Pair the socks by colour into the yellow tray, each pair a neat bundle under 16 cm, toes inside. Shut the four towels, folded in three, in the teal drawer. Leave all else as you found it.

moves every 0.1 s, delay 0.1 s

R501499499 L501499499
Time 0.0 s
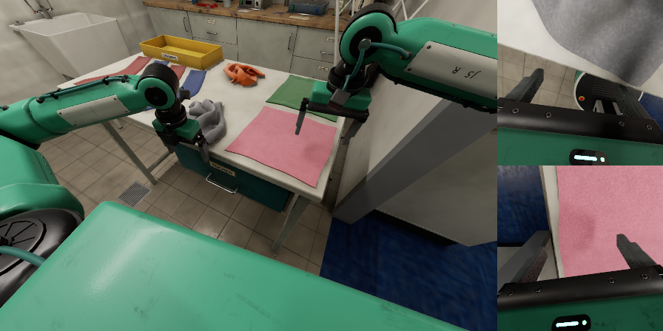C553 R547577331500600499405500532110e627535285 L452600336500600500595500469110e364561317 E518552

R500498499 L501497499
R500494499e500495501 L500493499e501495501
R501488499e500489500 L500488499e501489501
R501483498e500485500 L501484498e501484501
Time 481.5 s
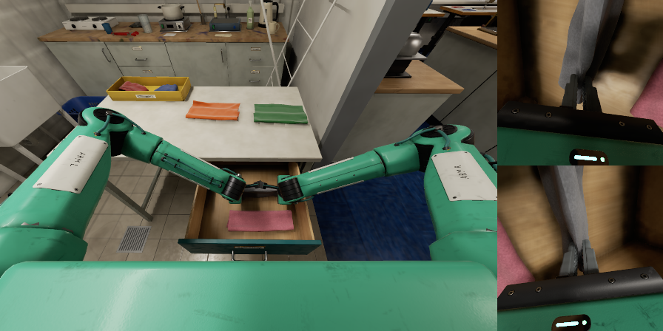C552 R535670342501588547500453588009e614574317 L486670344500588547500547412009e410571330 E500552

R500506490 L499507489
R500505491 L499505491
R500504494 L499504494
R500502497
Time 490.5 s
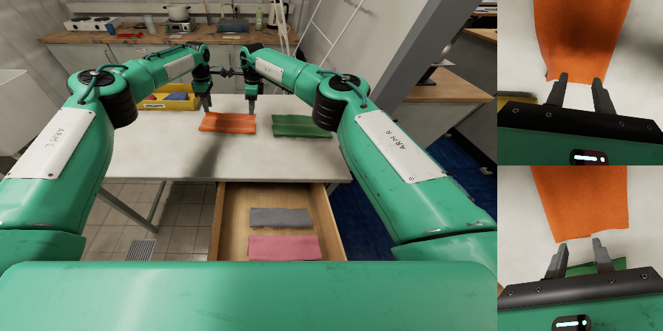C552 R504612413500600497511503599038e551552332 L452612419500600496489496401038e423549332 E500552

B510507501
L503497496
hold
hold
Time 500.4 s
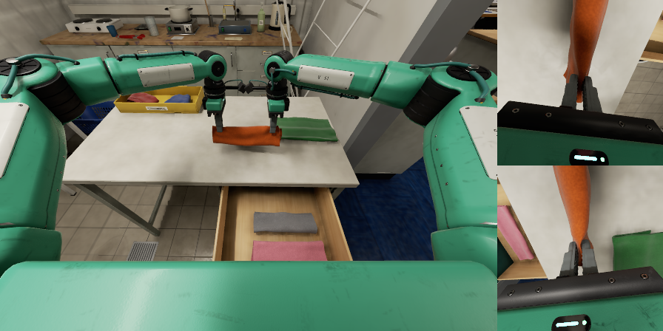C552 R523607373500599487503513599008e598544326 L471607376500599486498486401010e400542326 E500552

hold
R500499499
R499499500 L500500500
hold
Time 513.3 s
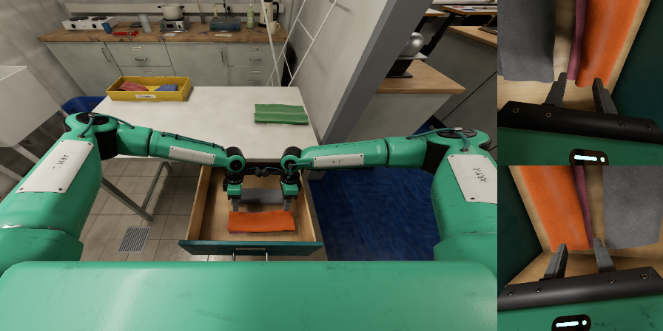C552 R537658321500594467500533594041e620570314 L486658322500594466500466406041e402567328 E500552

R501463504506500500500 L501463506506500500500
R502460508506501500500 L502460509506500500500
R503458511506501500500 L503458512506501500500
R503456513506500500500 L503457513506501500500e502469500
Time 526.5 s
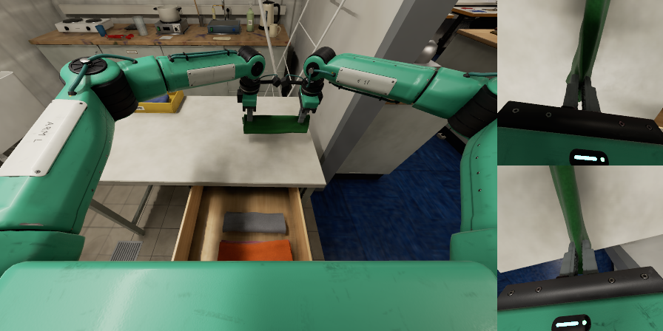C552 R550606387500599513504487599008e618545315 L497606390500599514496514401007e420543332 E500552

R480498478506498499500 L478499477506498499500e468491492
R483499482505498500500 L482499480504498499500
R488500487504499500500 L487500486503499500500
R494500493 L493500493
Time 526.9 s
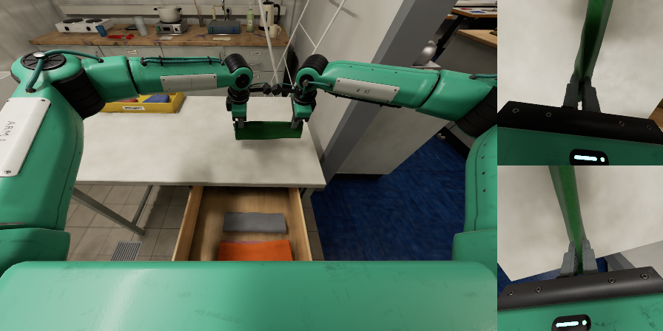C552 R543606379501598521502479598008e619544315 L490606382501598521498521402007e408540329 E500552

hold
hold
hold
hold
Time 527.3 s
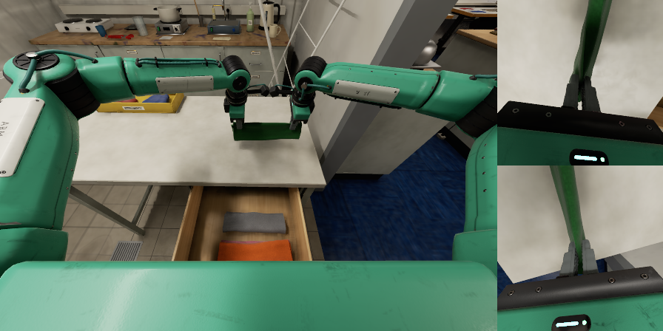C552 R542606379500598521502479598008e619544315 L490606381501598521498521402007e407540328 E500552

B496501500
B486502500
L499498497 B473503500
B461504500
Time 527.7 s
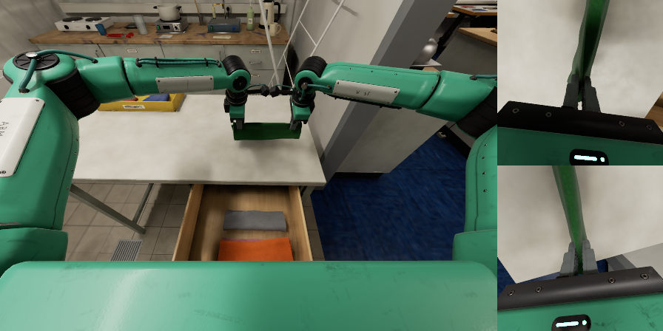C552 R542607378500598520502480598008e619544313 L490607380501598520498520402007e407540326 E500552

B452505499
B445506499
B441507500
B439508500
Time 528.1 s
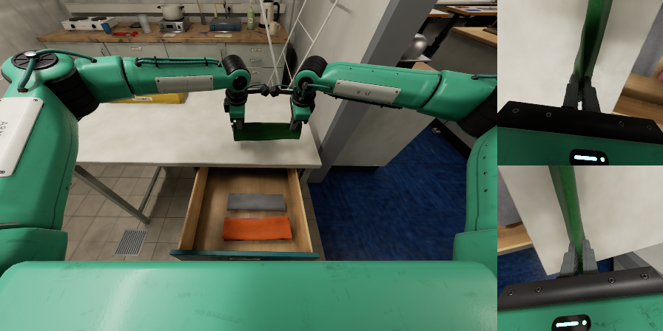C552 R542606378500598521502479598008e619544314 L490606381501598521498521402007e407540328 E500552

B441507500
B445506500
B452506500
B461505499
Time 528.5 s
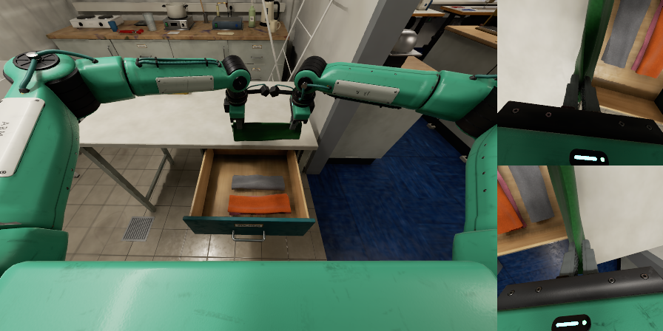C552 R542606379500598521502479598008e619545316 L490606382501598521498521402007e407540330 E500552

B473503499
R500500501 B486501500
hold
hold
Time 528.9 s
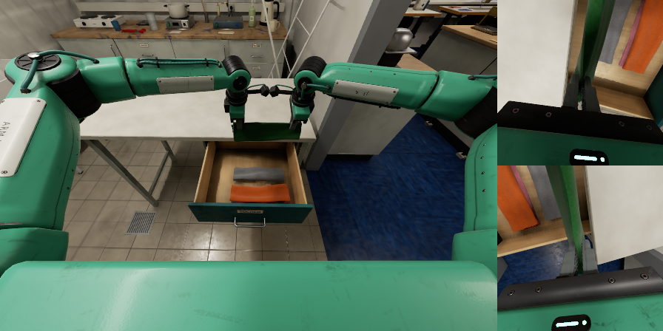C552 R542606380500598521502479598008e619545316 L490606382501598521498521402007e408540330 E500552

hold
hold
hold
hold
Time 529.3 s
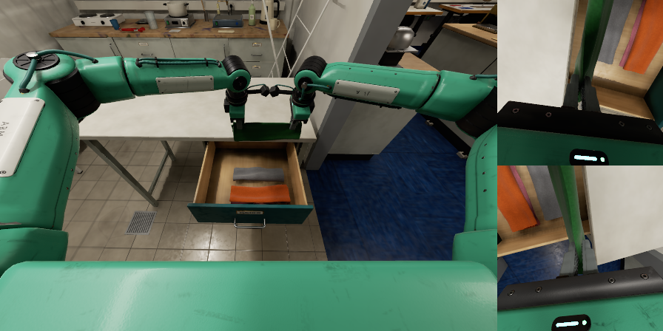C552 R542606379500598521501479598008e619544315 L490606381501598521498521402007e407540329 E500552

hold
hold
hold
hold
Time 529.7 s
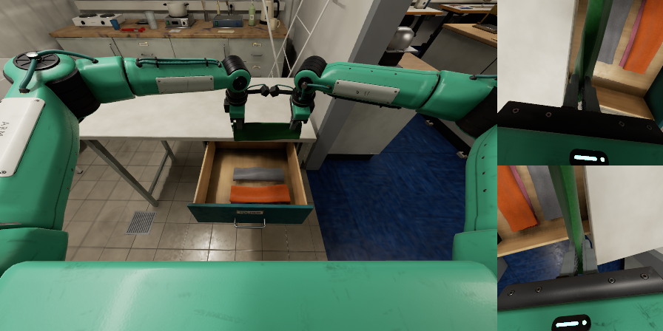C552 R542606379500598521502479598008e619544315 L490606381501598521498521402007e407540328 E500552

R498504497502500500500 L498504497502500500500
R497510495504500500500 L496510495504500500500
R495517493506500500500 L495517493506499500500
R494521491507500500500 L493521491507499500500
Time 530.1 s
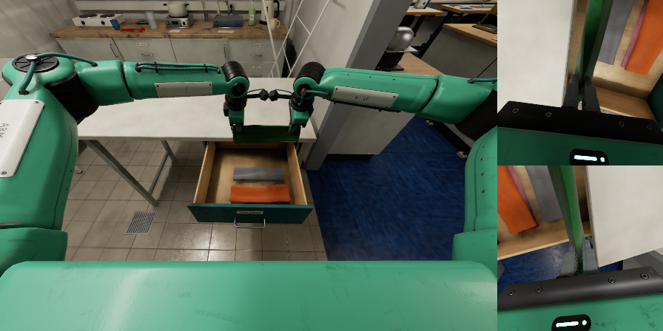C552 R541611377500597526502474597008e620546314 L489611380501597526499526403007e405542328 E500552

R493522490508500500500 L493523490508500500500
R493522491508500500500 L493523491508500500500
R494522492508499500500 L494523492508499500500e494510499
R495522494507499500500 L496522494508499500500e497510500
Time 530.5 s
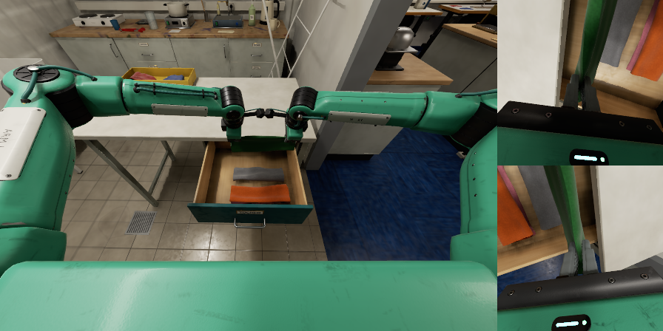C552 R538621374500593537501463593008e621552314 L486621376501593537499537407007e401546327 E500552

R497522497506500500500 L497523497506500500500e500510501
R498523500504500500500 L498523500503500500500e502513502
R499522502503500500500 L499522502502500500500e502514502
R500523503503500500500 L499523503503500500500
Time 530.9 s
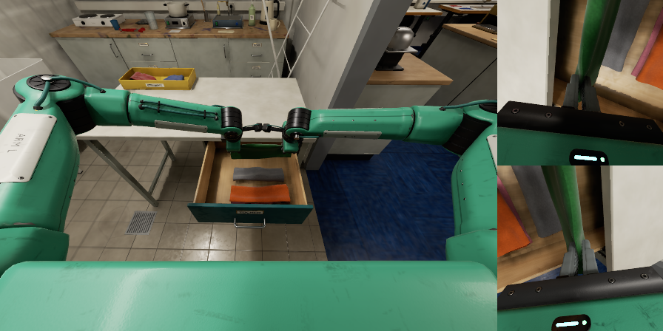C552 R538632374500590543501457590008e620557315 L485632376501590543499543410007e401551328 E500552

R499522504503500500500 L499522504503500500500
R499521504503500500500 L500521504503500500500
R500519504e495509503 L500519505503500500500
R500517505502500500500 L499517505
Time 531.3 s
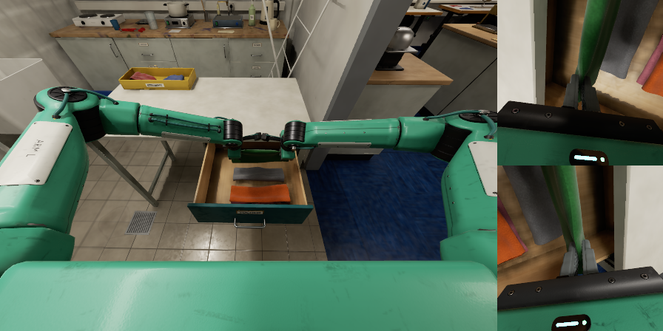C552 R538642376500589546501454589008e618562316 L485642378501589546499546411007e403557329 E500552

R499514507 L499514506
R500513507 L500512507
R500511507 L500511507
R500511506 L500512506501500500500
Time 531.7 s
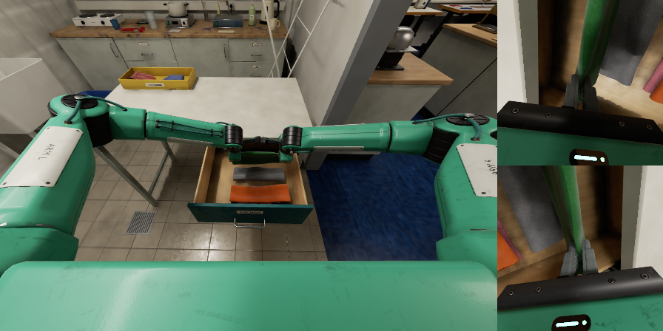C552 R538648379500588547501453588008e616566317 L485648382501589546499546411007e405561329 E500552

R500512503 L500512504e507505502
R500512501 L500511501e505506501
R500510498 L500510498e502507500
R499510495 L499511495
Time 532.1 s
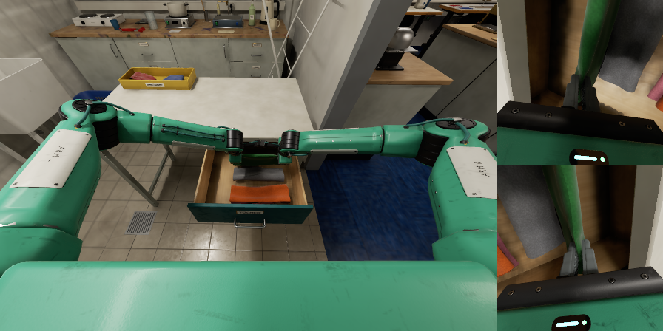C552 R538654380500588547501453588008e615569317 L485654383501588547499547412007e406564329 E500552

R499510493 L499510493
R500509492 L500509492
R500508491 L500509491
R500509490 L500509490
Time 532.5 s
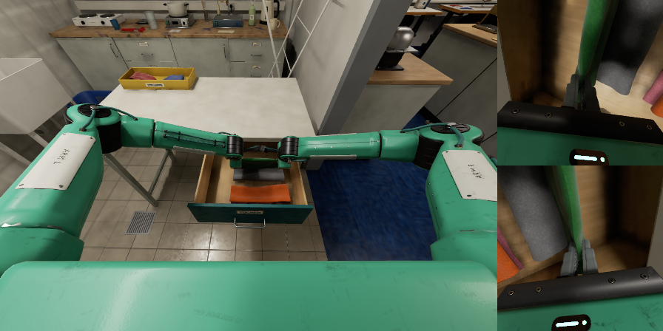C552 R537658377500588547501453588008e615572317 L485658380501588547499547412007e407567329 E500552

R500509490 L499508490
R500508490 L499508490
R500507490 L499508490
R500508489 L499508489
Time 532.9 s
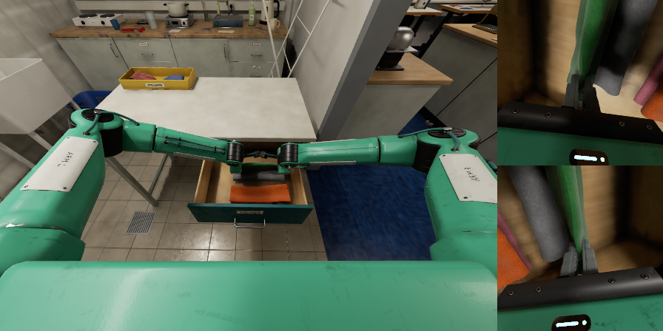C552 R537662373500588547501453588008e616575316 L485663375501588547499547412007e406570329 E500552

R499508489 L500507489
R499507490 L500507489
R500505491 L499505492
R500503493 L499504494
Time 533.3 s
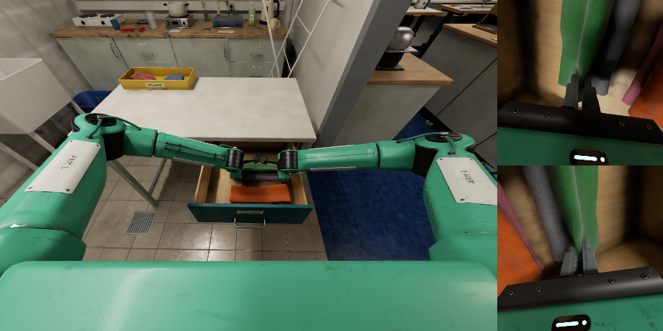C552 R537666369500588547501453588008e616577315 L485666371501588547499547412007e406573328 E500552

hold
R499500499 L500500498
hold
R500499499
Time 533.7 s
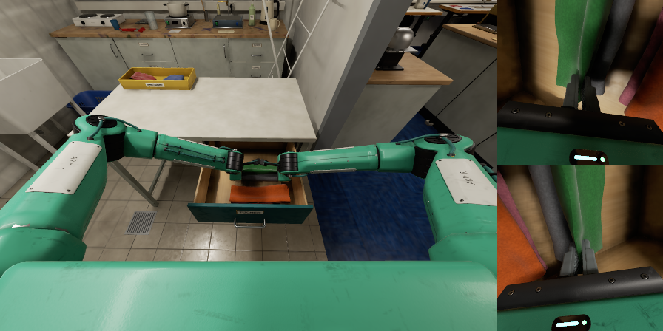C552 R537667368500588547501453588008e616578315 L485667370501588547499547412007e406573328 E500552

hold
hold
hold
R500499499
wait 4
R500500499 L499500498
R500501498 L499501497
R500502497e498500501 L500502497
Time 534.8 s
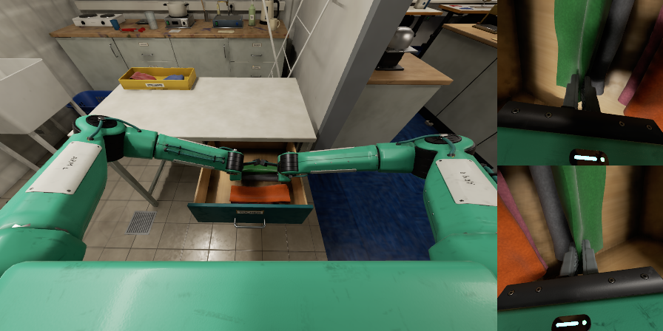C552 R538667368500588547501453588008e616578315 L485667370501588547499547412007e406574328 E500552

R500503496e498500501 L500503497
R500503497 L500503497
R500503497 L499503497
R500503497 L499503497
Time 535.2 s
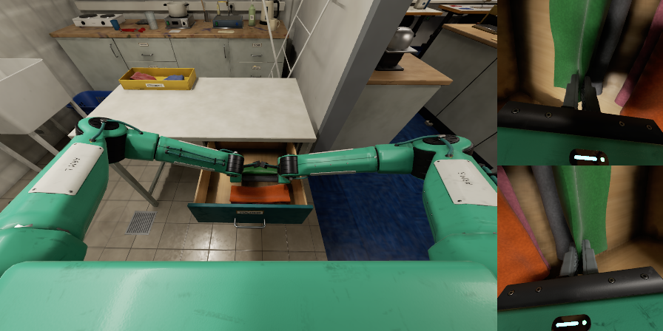C552 R538669367500588547501453588008e616578315 L485669369501588547499547412007e406575328 E500552

R500503497 L500503497
R500502497 L500502498
R500501498 L499501498
hold
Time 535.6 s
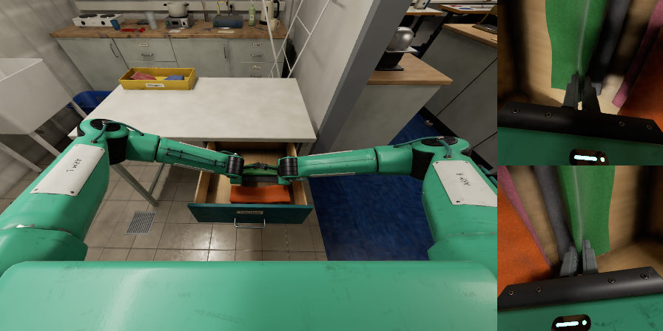C552 R538670366500588547501453588008e616579314 L485670368501588547499547412007e406576328 E500552

hold
hold
R499497497500501500530 L500496497500499500531
R499494494 L500494495
R499493493 L499493494
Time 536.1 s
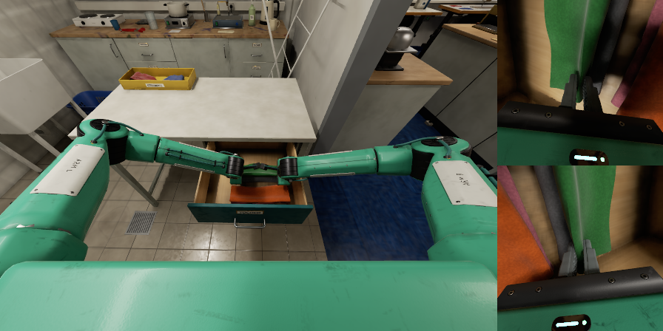C552 R537670365501588547501453588032e616579314 L485670367500588547500547412032e406575328 E500552

R500494493 L499493493
R500494493 L500494493
R499494494 L500494494e503495502
R499496496 L500496496e503495502
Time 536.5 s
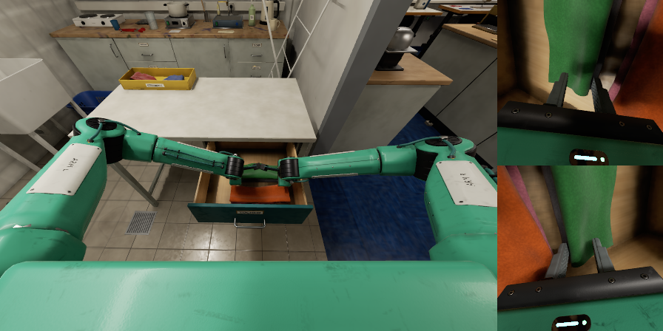C552 R537667362501588547501453588038e618578314 L485667365500588547500547412038e405574328 E500552

R500498498 Le503499501
hold
hold
hold
hold
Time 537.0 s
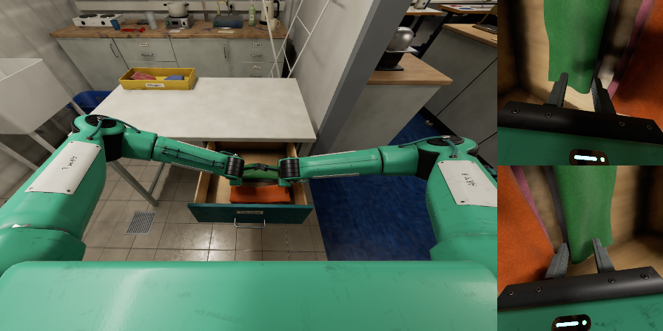C552 R537667362501588547501453588038e618578314 L485667364500588547500547412038e405573328 E500552

R500495498 L499495498
R500491497 L499491496
R500485495501499500500 L499485495500501501500
R499479494 L500480494
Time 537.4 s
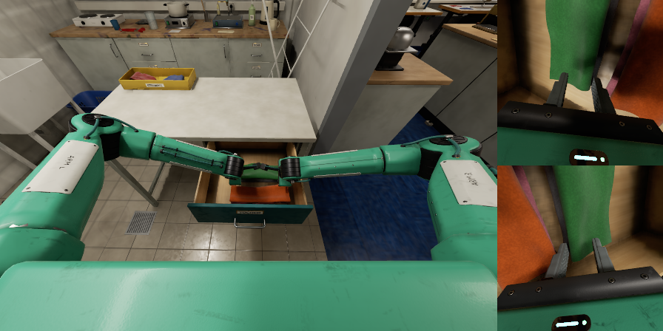C552 R538663361500588547501453588038e619576313 L485663363500588547499547412038e404571328 E500552

R499474493498500500500 L500474493498500500500
R500470492495500500500e504480501 L498469492496500500500
R500465492494500500500e504476501 L498465492495500500500
R500462491494500500500e504476500 L497463491494500500500
